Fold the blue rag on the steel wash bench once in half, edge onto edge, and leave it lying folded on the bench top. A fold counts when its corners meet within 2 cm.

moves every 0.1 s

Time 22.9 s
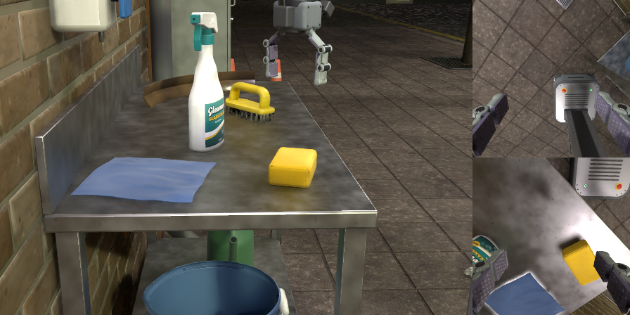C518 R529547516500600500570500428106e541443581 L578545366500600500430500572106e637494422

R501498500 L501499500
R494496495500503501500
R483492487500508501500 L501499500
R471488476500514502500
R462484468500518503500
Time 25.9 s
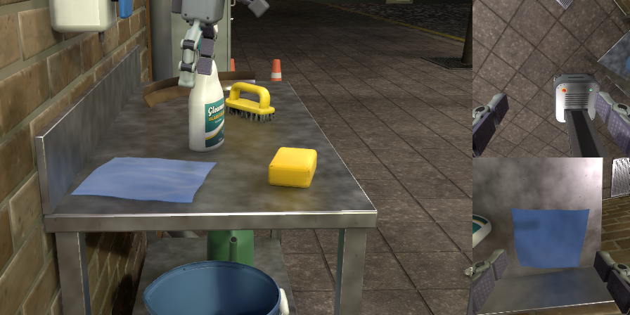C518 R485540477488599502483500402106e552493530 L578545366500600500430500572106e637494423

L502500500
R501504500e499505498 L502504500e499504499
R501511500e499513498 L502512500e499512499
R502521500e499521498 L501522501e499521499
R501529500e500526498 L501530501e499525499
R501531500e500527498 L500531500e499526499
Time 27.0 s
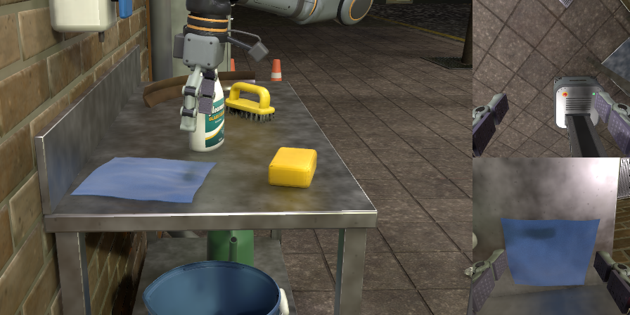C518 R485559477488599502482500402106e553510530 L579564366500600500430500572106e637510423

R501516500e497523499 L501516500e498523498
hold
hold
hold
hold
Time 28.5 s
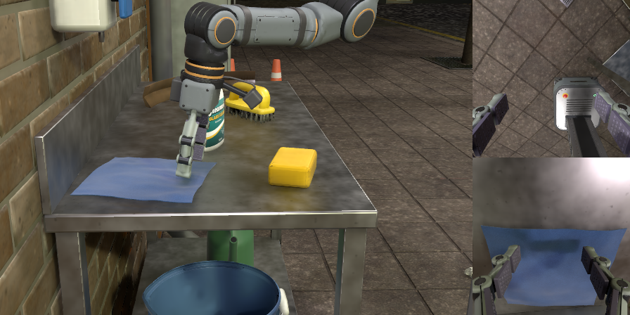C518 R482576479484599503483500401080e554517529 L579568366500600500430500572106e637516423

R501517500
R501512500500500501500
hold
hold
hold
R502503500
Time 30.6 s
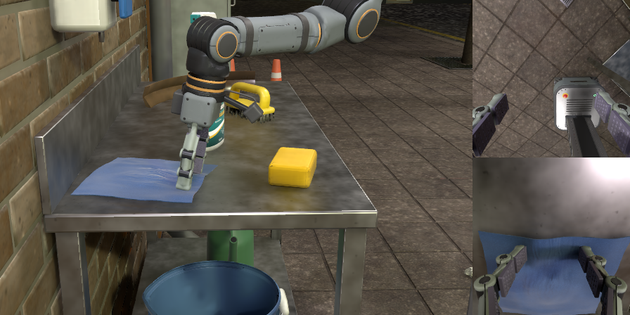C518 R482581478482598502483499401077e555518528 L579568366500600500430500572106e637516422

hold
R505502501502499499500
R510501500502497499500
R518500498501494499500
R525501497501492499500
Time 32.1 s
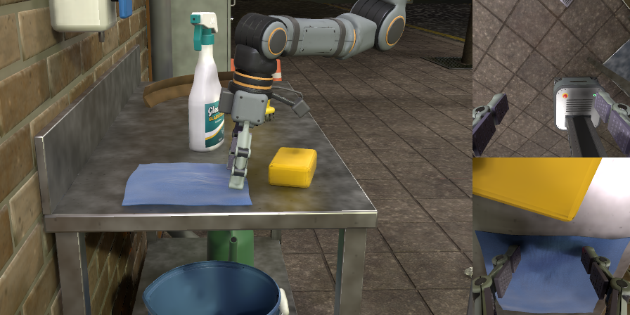C518 R501578476482598499505500400080e569522533 L578568366500600500430500572106e637516423

R499457492504500498500
R498453484508500497500
R496457476511500496500
R496466474511501496500
R498479480509501497500
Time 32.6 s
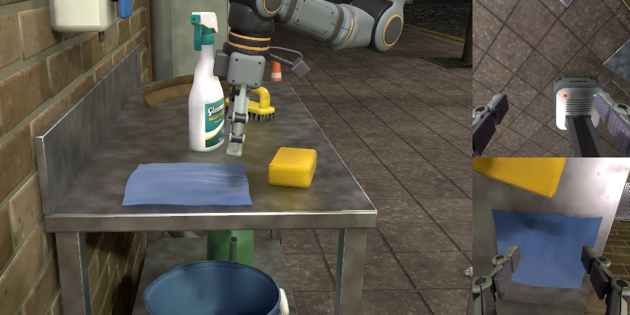C518 R500562469486599509505510401080e565521520 L578568366500600500430500572106e637516423

hold
R501496497502500499500
hold
hold
hold
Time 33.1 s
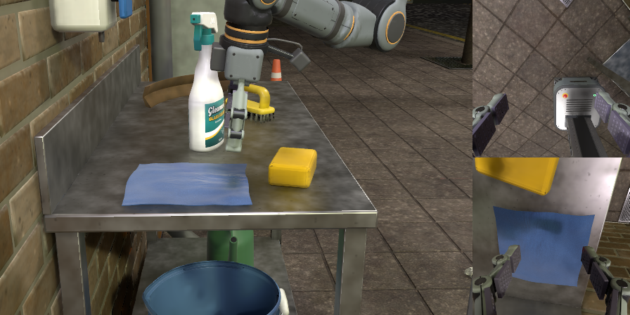C518 R500559467487598513505514401080e564521514 L579568366500600500430500572106e637516423

R500499500
hold
R500499500
hold
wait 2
R491505492501500502500
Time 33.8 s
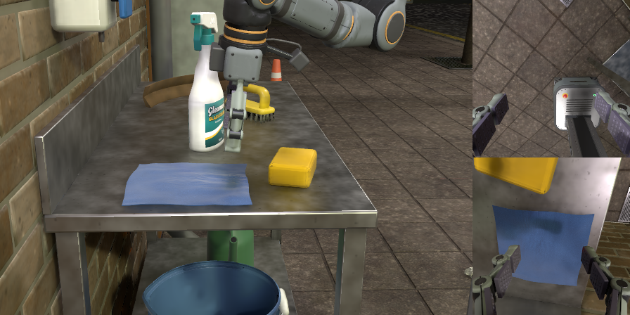C518 R499559466487598513505514401080e564520514 L579568366500600500430500572106e637516423

R481510484503500504503
R470516475504501505503
R465519470505501506500
R463522468505501506500
R464525469505500507500
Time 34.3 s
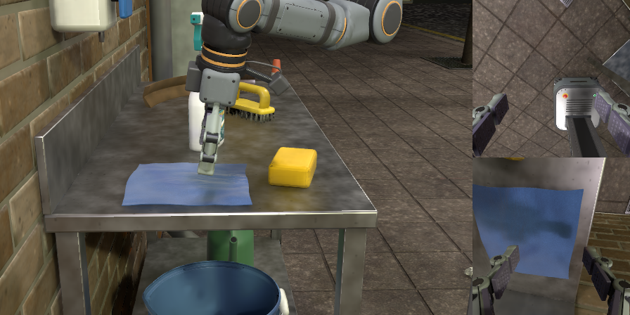C518 R488566457482596519502520402083e558515502 L578568366500600500430500572106e637516423

R469531473504500506500
R475536478503500506500
R485536486
R493533493
R499525498
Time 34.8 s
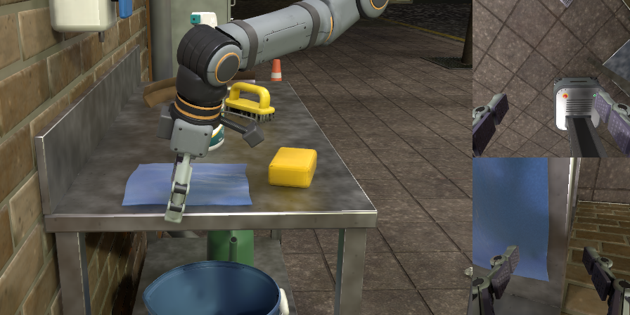C518 R479580448476594524500525403083e550505489 L578568366500600500430500572106e637516423

R501517500
R502508500
hold
hold
hold
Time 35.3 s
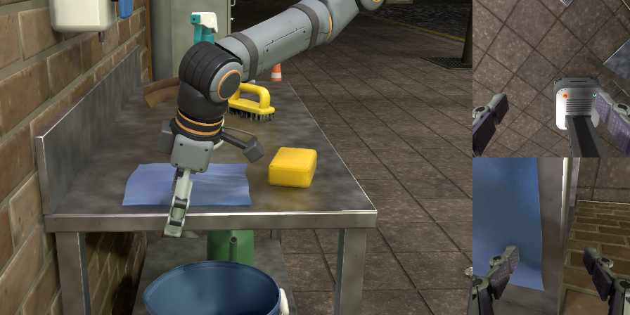C518 R479584447475594524500525403084e548502487 L579568366500600500430500572106e637516423

R502500498499500500490
R502498494499500500482
R502496491
R502495490499500500475
R502497489
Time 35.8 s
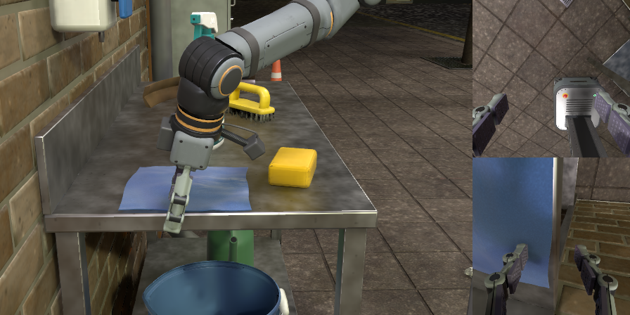C518 R479581444475594524500525403058e548500485 L579568366500600500430500572106e637516423

R502499490499500499486
R501500490
R502500491499500499485
R502499495
R503499499498500500484
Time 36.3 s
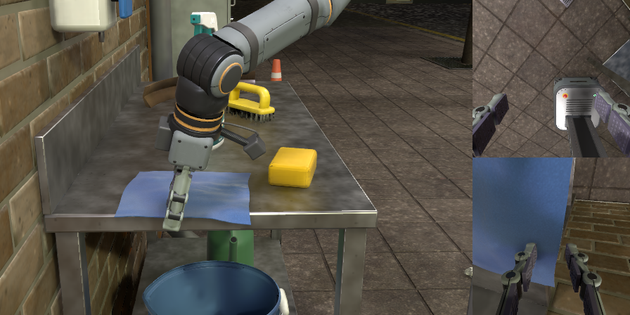C518 R479580441475594525501526403038e545494481 L579568366500600500430500572106e637516423

R503499503
R503499505499500500485
R502499506
R502499505499500500490
R502499505499500500490
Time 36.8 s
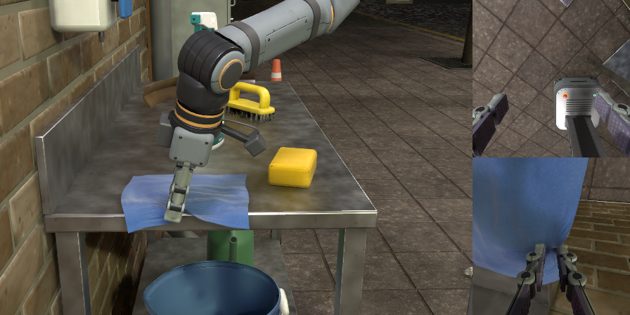C518 R479580442475594524501525403012e547499483 L579568366500600500430500572106e637516423

R502498505499500500493
R502498505499500500495
R501497505498500500500
R501497505497500500500
R501497504497500500500
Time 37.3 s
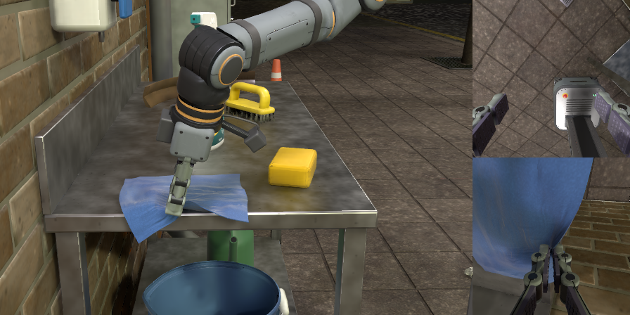C518 R479579443475594521501522403003e549502486 L579568366500600500430500572106e637516423

R501497504496500500500
R501495504494500500490
R501490506490500500500
R501486507487500500500
R502487506489500500500
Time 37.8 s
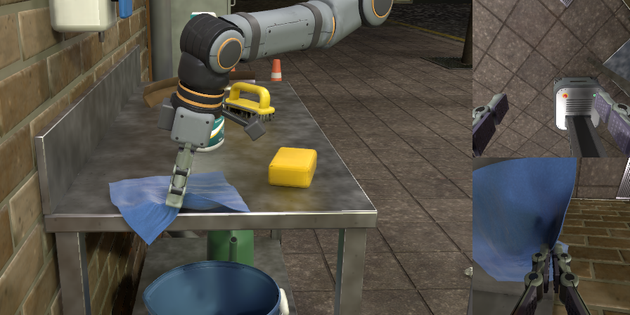C518 R479576444475596510501511401002e552508493 L579568366500600500430500572106e637516423

hold
hold
hold
hold
hold
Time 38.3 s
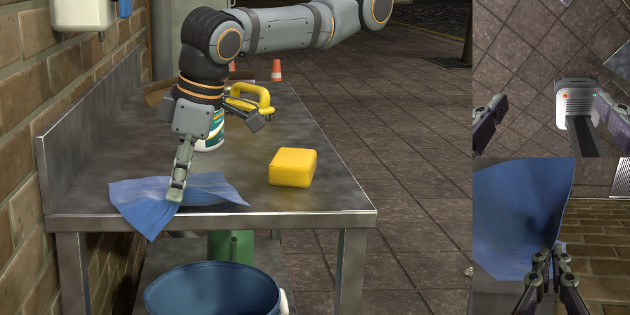C518 R479574445476597507501507400002e553511496 L579568366500600500430500572106e637516423

hold
R501498502
R502498502
hold
R502499502
hold
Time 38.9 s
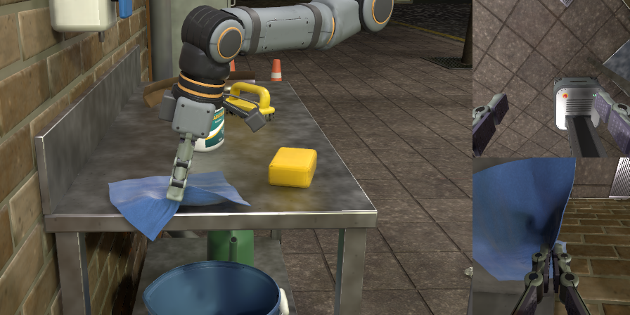C518 R480574445476597507501507400002e553511497 L579568366500600500430500572106e637516423

hold
hold
R494490507496501504500
R487482513491502508500
R481477521486501512500
R481478527483498512500
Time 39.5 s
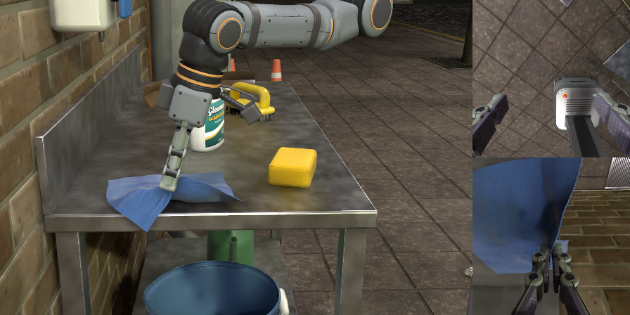C518 R476570448470595500499499400002e554514503 L579568366500600500430500572106e637516423

R483483536486494510500
R486490542491491506500
R492500544501489502500
R497510542510488498500
R502516534514488496500
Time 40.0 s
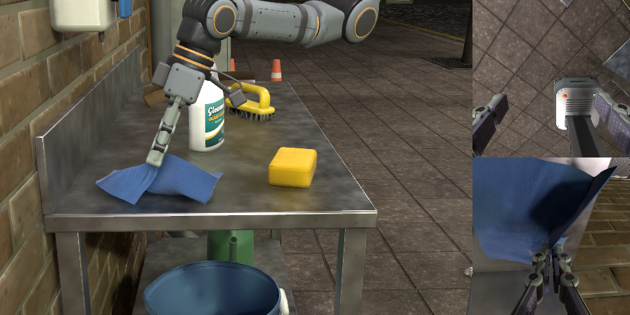C518 R470567464464592487511491401002e553517524 L579568366500600500430500572106e637516423

R505518527514489496500
R506516519511491496500
R506512514508494497500
R504507509
hold
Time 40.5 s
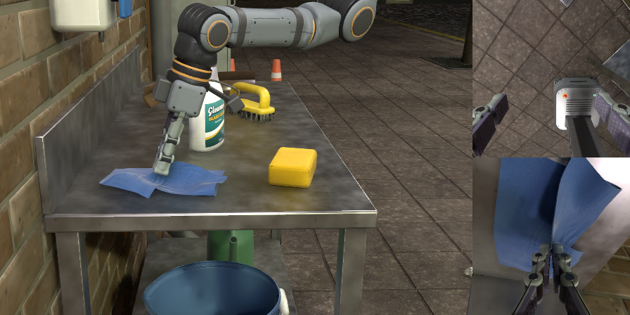C518 R471574472469595497523505403002e553517525 L578568366500600500431500572106e637516423

hold
hold
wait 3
R501498499
hold
hold
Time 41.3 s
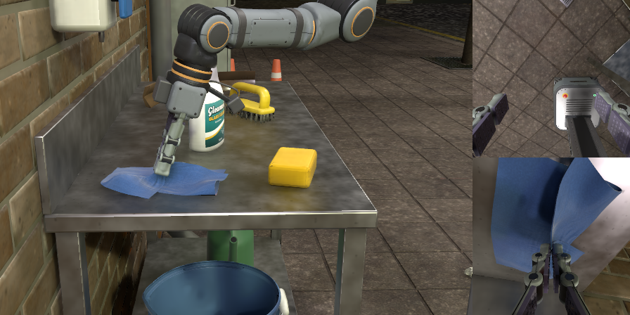C518 R471574472469595498523505403002e553517525 L578568366500600500430500572106e637516423

R501499500
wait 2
R501487498498502500500
R500475497496505499500
R499462496493508498500
R499457499492510497500
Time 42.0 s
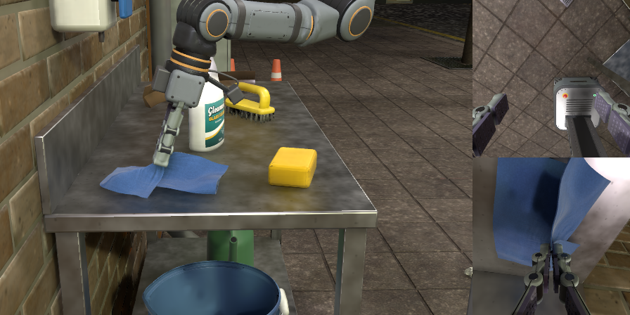C518 R471568471470595496519501402002e551516526 L578568366500600500430500572106e637516423

R500461509491512496500
R501470522492513497500
R503487533494513498500
R504504537497511498500
R502521532502509498500
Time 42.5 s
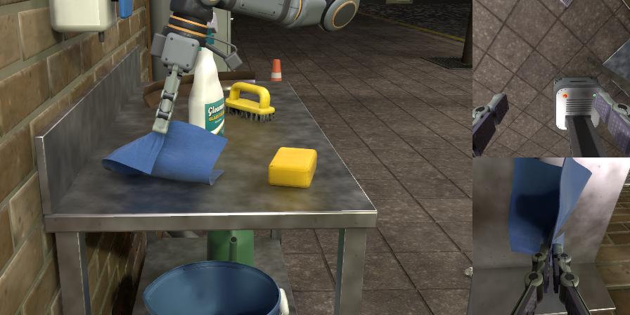C518 R471558479472596491501491400002e547512539 L578568366500600500430500572106e637516423

R500532523507508498500
R498535513510506498500
R498531505510505499500
R499524502509503499500
R500517501506502500500
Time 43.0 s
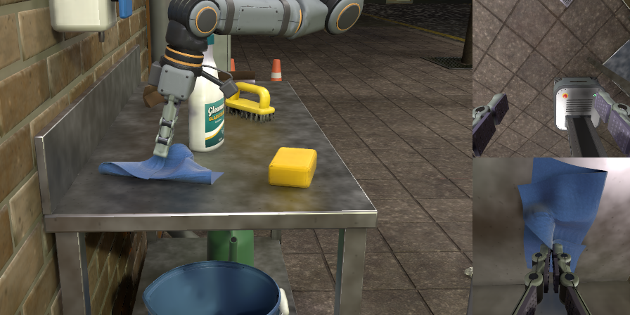C518 R470571485475597504493502400002e549514534 L578568366500600500430500572106e637516423

R501510501504501500500
hold
hold
hold
hold
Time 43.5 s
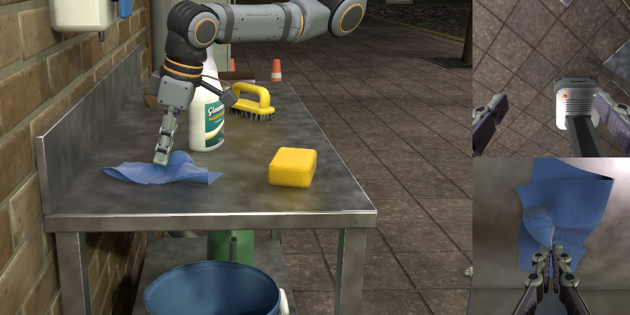C518 R469574486475596507492505400002e549514531 L578568366500600500430500572106e637516423

R497492496501502498500
R494485491502505497500
R490477486504509495500
R491475486506511493500
R501482494507512492500
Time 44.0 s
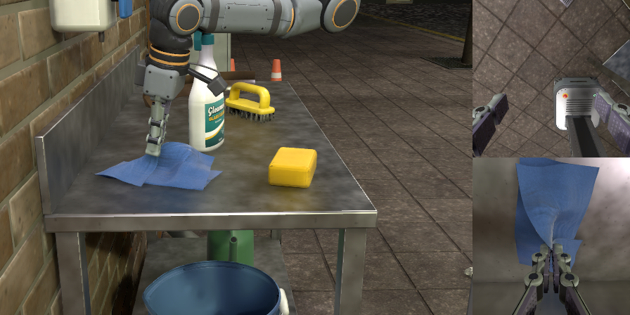C518 R466568482481597514483511402002e545512523 L578568366500600500430500572106e637516423

R512494505507511493500
R520508515505509495500
R519516522503507498500
R513518522500506500500
R505518519498504502500
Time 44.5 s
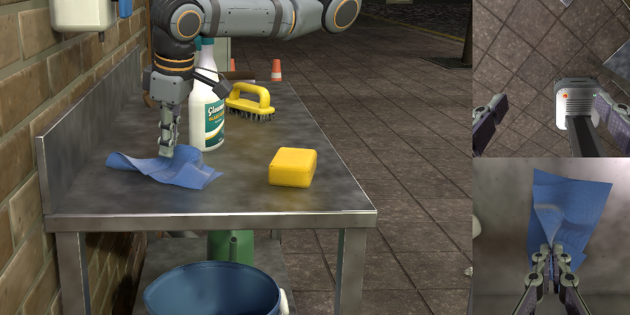C518 R472572488488597521472517405002e545512522 L579568366500600500430500572106e637516423

R500514514497503503500
R498511511497502503500
R499505507497501503500
hold
hold
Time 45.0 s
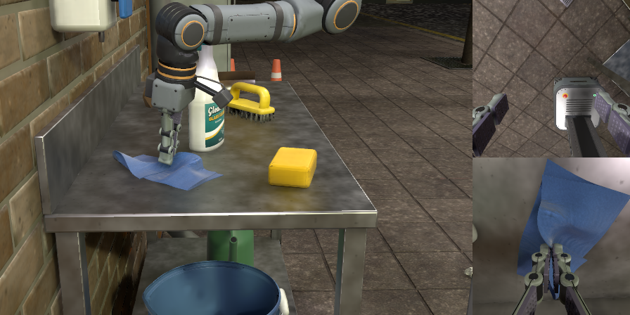C518 R471575491485597517470512405002e546513528 L578568366500600500430500572106e637516423

hold
hold
R502501503
R504503506499500500500
R505505508
R504505509501500500510
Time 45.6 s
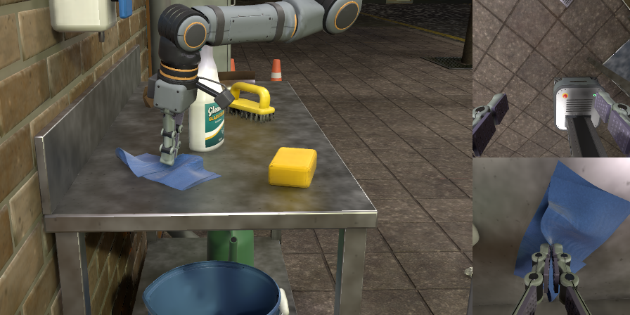C518 R472576493485598516470511405002e547513530 L578568366500600500430500572106e637516423

R504504508504500499500
R503502507507500498522
R503499505508500497500
R503495504508501497500
R503493504507501497500
